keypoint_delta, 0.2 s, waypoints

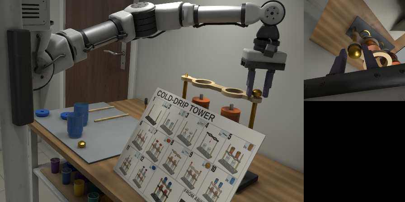R 326 244 935, 0 100 0, -100 0 -4, 37. Base. Camera 548, 2 30 95, 100 -8 0

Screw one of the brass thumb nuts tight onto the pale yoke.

R500500499465500532535499472 B500500500
